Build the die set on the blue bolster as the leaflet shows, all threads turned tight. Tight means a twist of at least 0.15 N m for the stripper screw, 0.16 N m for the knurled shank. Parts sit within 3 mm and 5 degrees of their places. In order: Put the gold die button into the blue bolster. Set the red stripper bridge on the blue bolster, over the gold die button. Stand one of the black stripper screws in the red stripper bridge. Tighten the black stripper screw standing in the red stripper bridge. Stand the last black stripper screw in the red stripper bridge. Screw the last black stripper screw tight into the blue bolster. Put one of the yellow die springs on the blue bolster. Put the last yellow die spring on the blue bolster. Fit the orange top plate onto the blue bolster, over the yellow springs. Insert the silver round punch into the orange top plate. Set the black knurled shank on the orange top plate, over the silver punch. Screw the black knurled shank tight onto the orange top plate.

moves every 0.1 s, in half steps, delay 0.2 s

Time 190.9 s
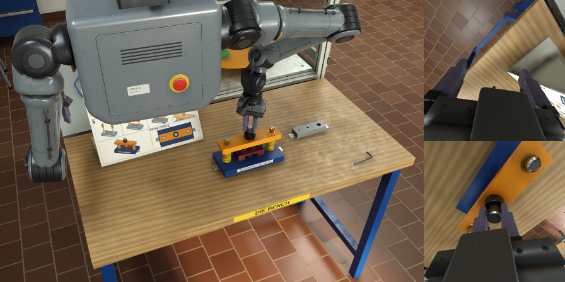C540 R538751565500600500595500468024e597638547 L365741554500600500555500583094e390707471

hold
R500500500500476500500
R500500500500430500500
R500500500500400500500
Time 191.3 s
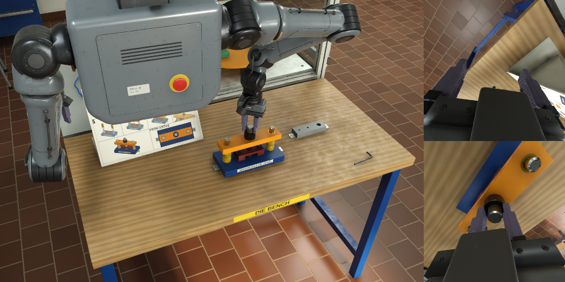C540 R538751565500600500596500470031e597638547 L365741554500600500555500583094e390707471

R500500500500394500500
R500500500500392500500
R500500500500390500500
R500500500500390500500
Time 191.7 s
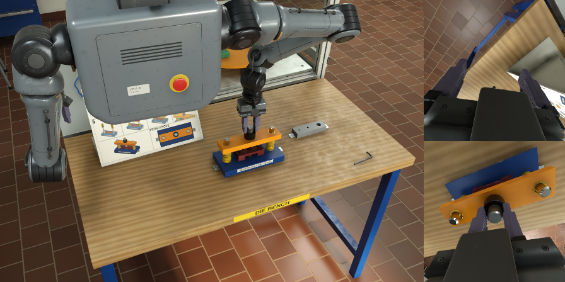C540 R538751565500600500591500542031e597638547 L365741554500600500555500583094e390707471

R500500500500392500500
R500500500500392500500
R500500500498390499500
R500500500498390499500
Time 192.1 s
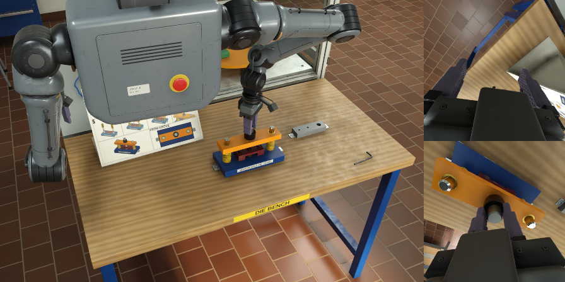C540 R538751565500600500529500596031e597638547 L365741554500600500555500583094e390707471

R500500500500392500500
R503500499500392500500
R503500499500392500500
R500500500500390500500
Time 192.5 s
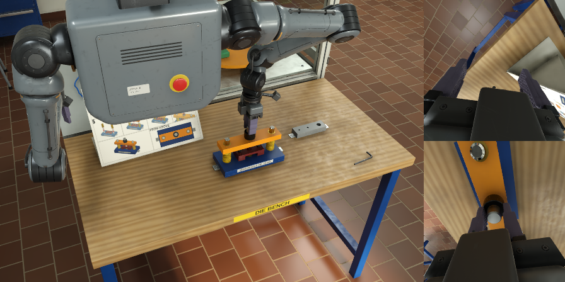C540 R538751565500600500449500586031e597638547 L365741554500600500555500583094e390707471

R498500499500390500500
R498500499500390500500
R500500500500390500500
R502500501500392500500
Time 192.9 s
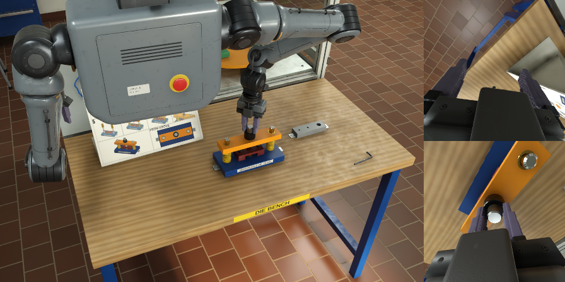C540 R538751565500600500402500519031e597638547 L365741554500600500555500583094e390707471

R500500500498392499500
R500500500498390499500e498496508
R499500502500390500500
R501498503500392500500
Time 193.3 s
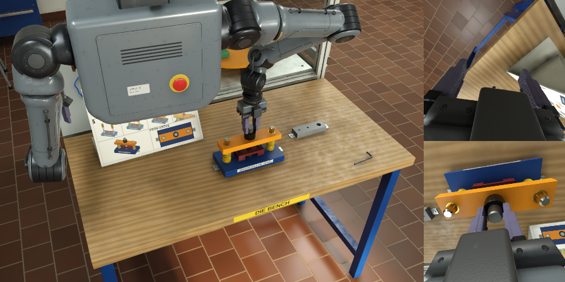C540 R538751565501600500420500440031e596638548 L365741554500600500555500583094e390707471

R501500498498392499500
R498500499499416502500
R500500500499460502500
R503500499500490500500
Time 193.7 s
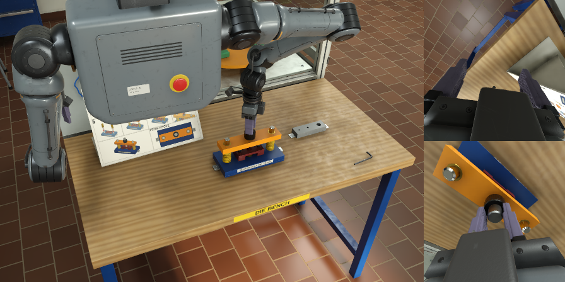C540 R538751565501600500488500401031e596637548 L365741554500600500555500583094e390707471

R500500500
hold
hold
R500500500500500500469
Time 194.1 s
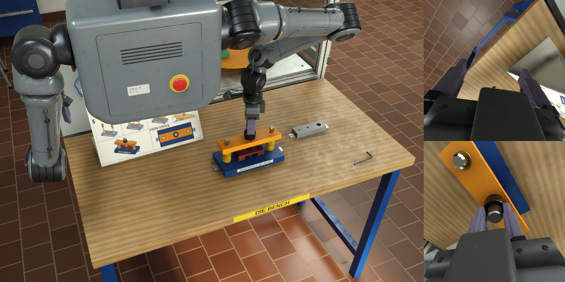C540 R538751565500600500498500400031e597637548 L365741554500600500555500583094e390707471

hold
hold
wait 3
R500500500500526500500
R500500500500570500500
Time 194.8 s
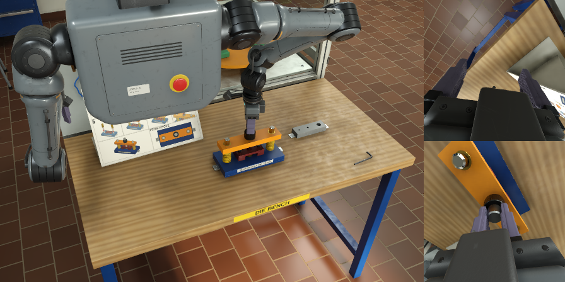C540 R538751565500600500498500400024e597637548 L365741554500600500555500583094e390707471

R500500500500598500500
R499500502500608500500
R499500502500610500500
R500500500500610500500
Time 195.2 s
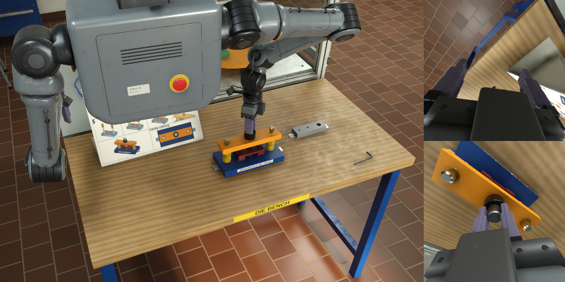C540 R538751565500600500446500416024e597637548 L365741554500600500555500583094e390707471

R500500500500608500500
R500500500501608498500
R499500502501610498500
R499500502501610498500
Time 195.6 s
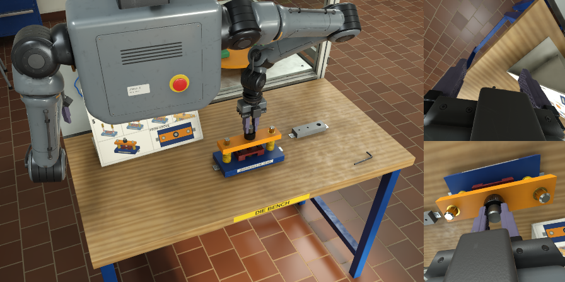C540 R538751565500600500401500484024e597638547 L365741554500600500555500583094e390707471

R500500500503610499500
R500500500503608499500
R500500500500610500500
R499500502500610500500
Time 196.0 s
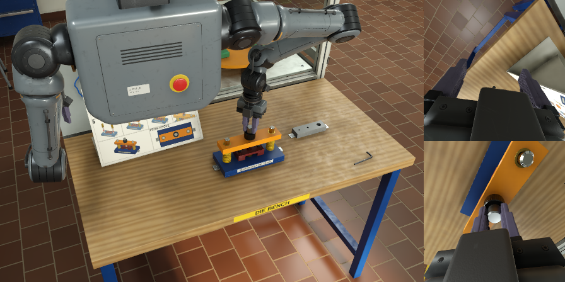C540 R538751565500600500422500563024e597638547 L365741554500600500555500583094e390707471

R499498502500608500500e498496506
R500498500500608500500
R500498500500610500500
R500498500501610498500
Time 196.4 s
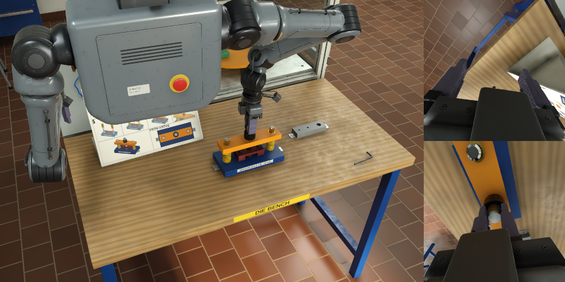C540 R538751565500600500494500600024e597638548 L365741554500600500555500583094e390707471

R500498500501610498500
R499498502502608501500
R499498502502608501500
R499498502501610498500
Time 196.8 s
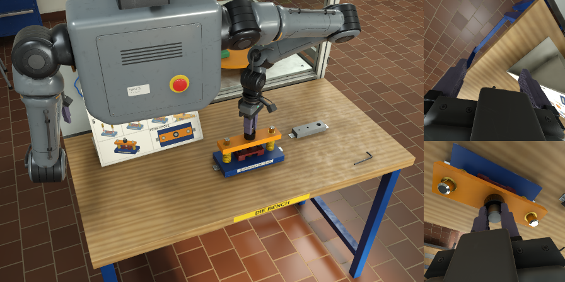C540 R538751565500600499570500571024e597638547 L365741554500600500555500583094e390707471

R499498502501610498500
R500498500503610499500
R500498500503584499500
R500498500500540500500
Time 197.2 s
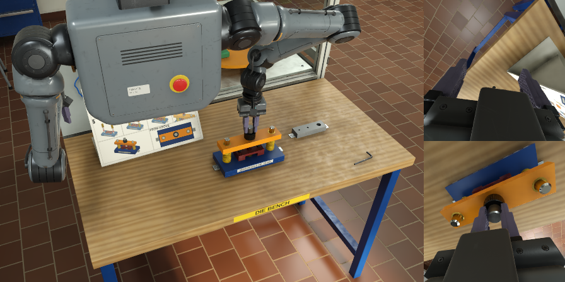C540 R538751565500600499600500506024e597638547 L365741554500600500555500583094e390707471

R500498500500510500500
hold
hold
hold
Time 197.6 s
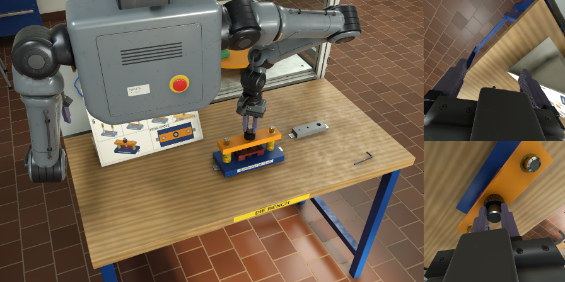C540 R538751565500600500595500468024e597638547 L365741554500600500555500583094e390707471

hold
R500496500
hold
hold
R500496500500500500510
R500496500500500500507
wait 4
R500500500500474500500
R500500500500430500500
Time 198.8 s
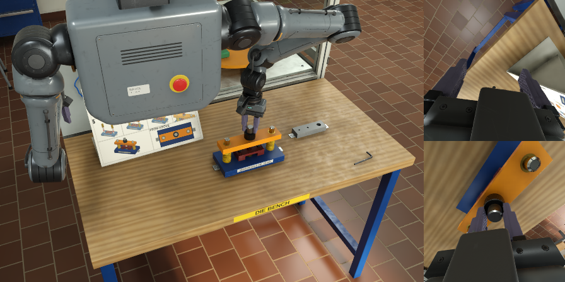C540 R538751565500600500595500468031e597638547 L365741554500600500555500583094e390707471

R500500500500402500500
R500500500500392500500
R500500500500390500500
R500500500500390500500
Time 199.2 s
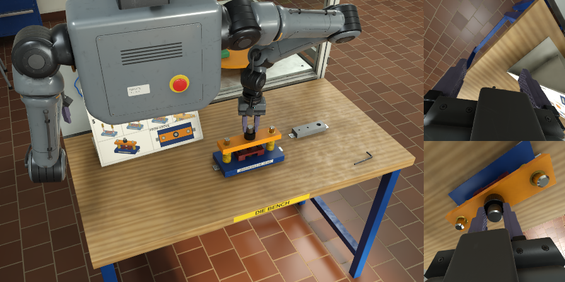C540 R538751565500600500597500523031e597638547 L365741554500600500555500583094e390707471

R500500500498392499500
R500500500498392499500
R500500500500390500500
R500500500500390500500e498494506
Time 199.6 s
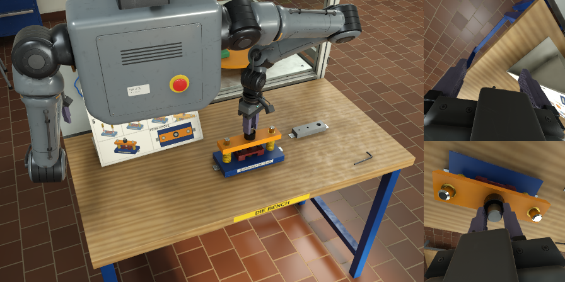C540 R538751565500600499548500587031e597638547 L365741554500600500555500583094e390707471

R500500500500392500500
R499500502500392500500
R501500498500390500500
R500500500500390500500
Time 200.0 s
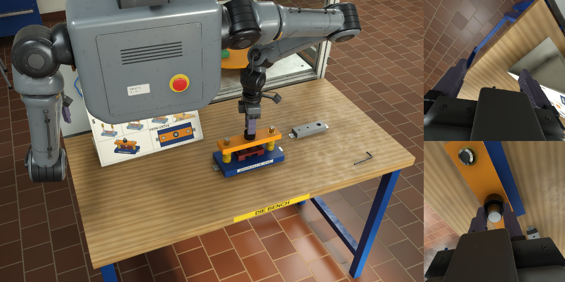C540 R538750565500600500477500597031e597637548 L365741554500600500555500583094e390706471

R499500502500392500500
R499500502500392500500
R500500500500390500500
R500500500498392499500
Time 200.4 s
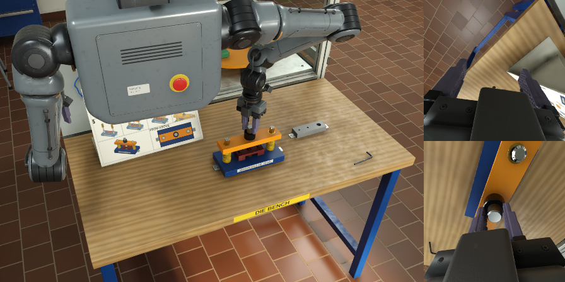C540 R538751565500600500408500539031e597638548 L365741554500600500555500583094e390706471

R500500500498392499500
R500500500500390500500
R503500499500390500500
R500500500500392500500
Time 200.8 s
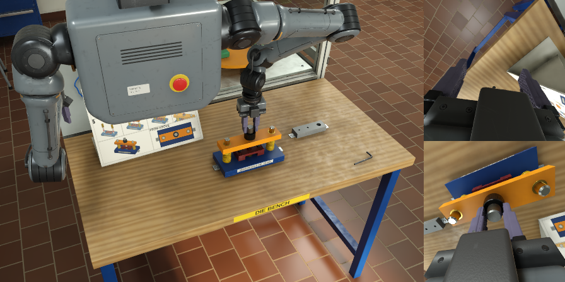C540 R538751565501600500409500458031e597638548 L365741554500600500555500583094e390706471

R499500502499392502500
R500500500497390501500
R500498500498416499500
R498500499500462500500
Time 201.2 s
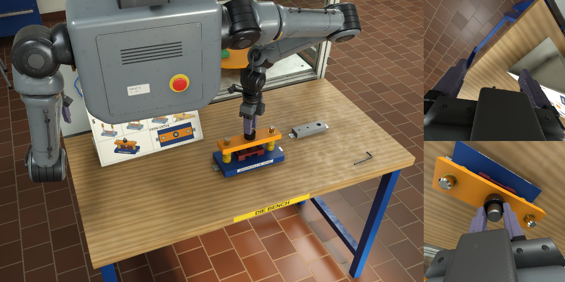C540 R538751565500600500471500404031e597637547 L365741554500600500555500583094e390706471

R500500500
hold
R500500500500500500500
R500500500500500500469
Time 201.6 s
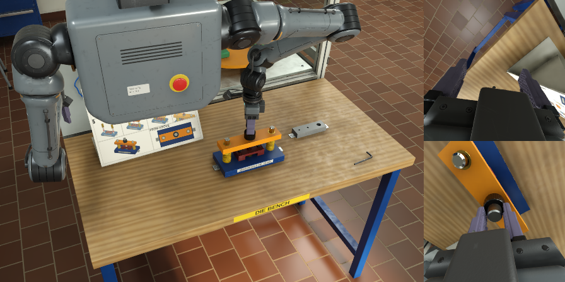C540 R538751565500600500498500400031e597637548 L365741554500600500555500583094e390706471

hold
hold
hold
hold
hold
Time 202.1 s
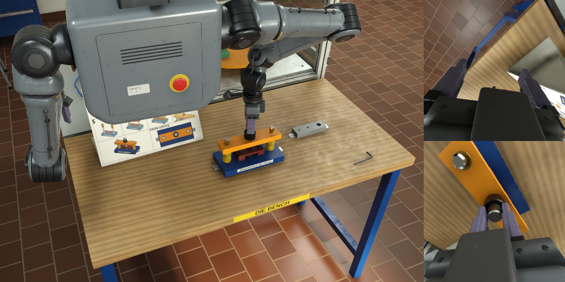C540 R538751565500600500498500400025e597637548 L365741554500600500555500583094e390706471

R499500502500508500500
R499500502500544500500
R500500500502584501500
R500500500502602501500
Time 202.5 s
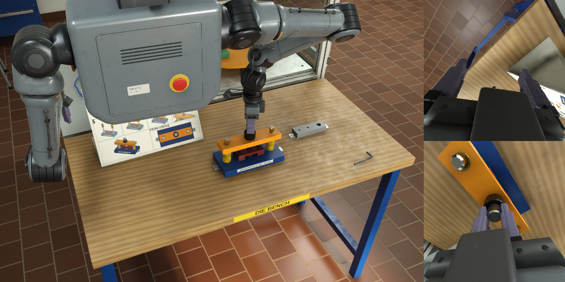C540 R538751565500600499484499401024e597638548 L365741554500600500555500583094e390706471

R499500502501606498500
R499500502501606498500e500498506
R499500502503606499500
R499500502503606499500
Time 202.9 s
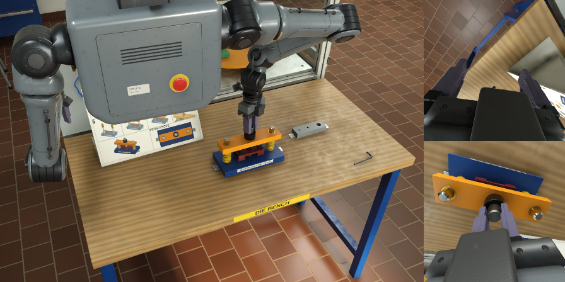C540 R538751565500600499418500443024e597637548 L365741554500600500555500583094e390707471

R499500502503606499500
R499500502503606499500
R499500502503606499500
R499500502501604498500
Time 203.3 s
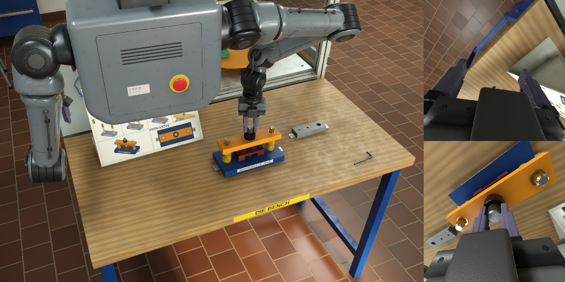C540 R538751565500600500402500520024e597637548 L365741554500600500555500583094e390707471

R499500502500606500500
R500500500500606500500
R500498500501604498500
R500498500501606498500
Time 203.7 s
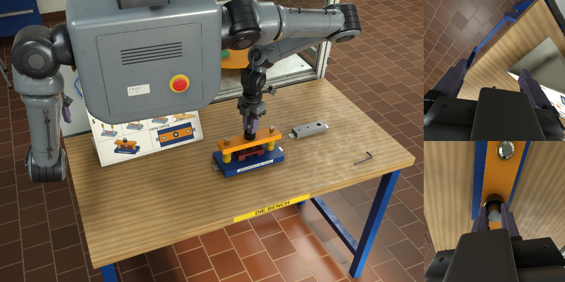C540 R538751565500600500447500585024e597638547 L365741554500600500555500583094e390707471

R500498500500606500500
R500498500502606501500
R500498500502606501500
R499498502500604500500
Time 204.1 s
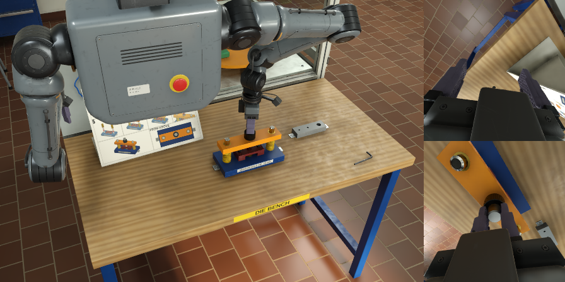C540 R538751565500600500525500597024e597638547 L365741554500600500555500583094e390707471

R499498502500606500500
R500498500501608498500
R500498500500608500500
R501500498500608500500e499494504
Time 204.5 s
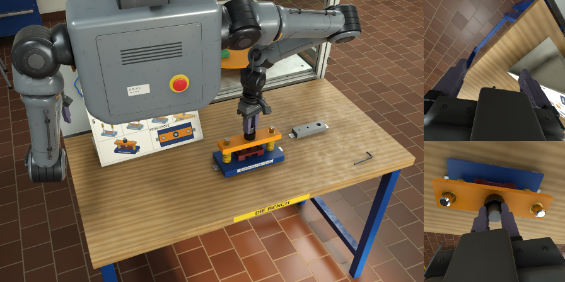C540 R538751565500600500587500550025e597638547 L365741554500600500555500583094e390707471

R501500498501602498500
R500500500501574498500
R499500497500544500500
R499500497500524500500
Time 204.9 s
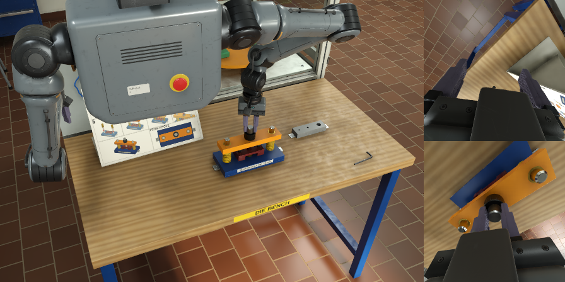C540 R538751565500600500598500482025e597638547 L365741554500600500555500583094e390706471

R498500499501514498500
R498500499500508500500
R500500500500504500500
R500500500500502500500
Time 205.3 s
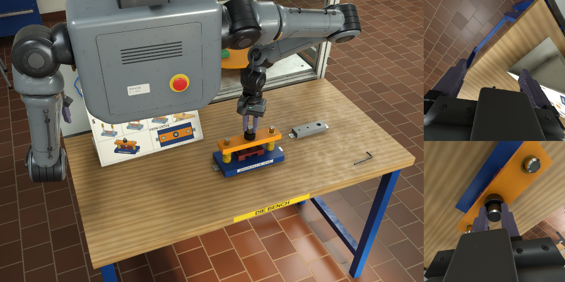C540 R538751565500600500595499469025e597638547 L365741554500600500555500583094e390706471

hold
hold
R499500502500500500510
R499500502500500500508
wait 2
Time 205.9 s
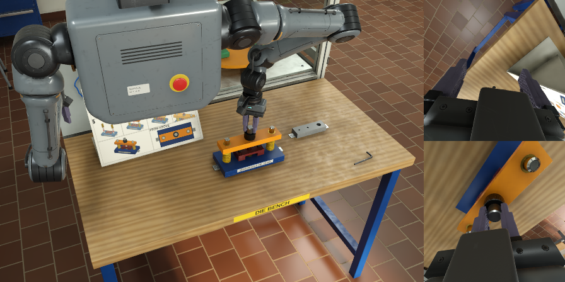C540 R538751565500600500595499468025e597638547 L365741554500600500555500583094e390706471

hold
R501500498
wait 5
R500502500
hold
hold
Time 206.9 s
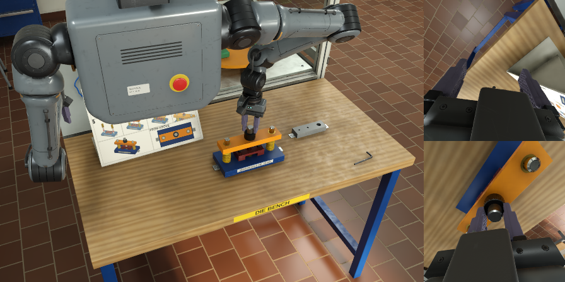C540 R538751565500600500595500468032e597638547 L365741554500600500555500583094e390706471

hold
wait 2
R500500500500476500500
R500500500500432500500
R500500500500402500500
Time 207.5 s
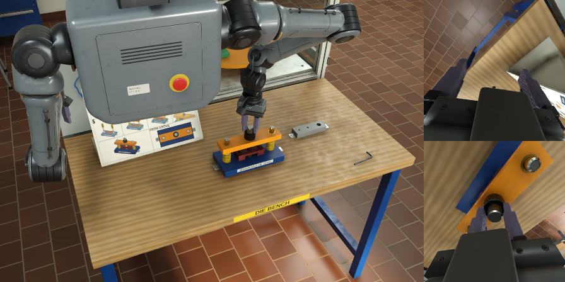C540 R538751565500600500597500476032e597638547 L365741554500600500555500583094e390706471

R500500500500392500500
R500500500500390500500
R500500500500390500500
R500500500498392499500
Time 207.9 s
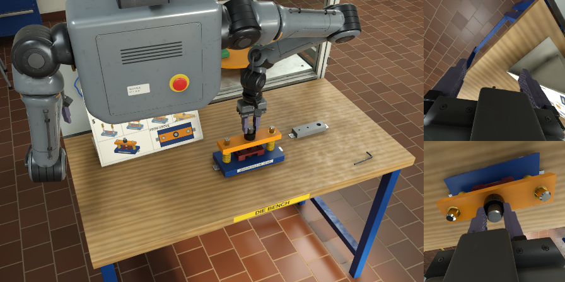C540 R538751565500600500586500552032e597638547 L365741554500600500555500583094e390706471

R500500500498392499500
R499500502500416500500
R500500500500460500500
R500500500500490500500
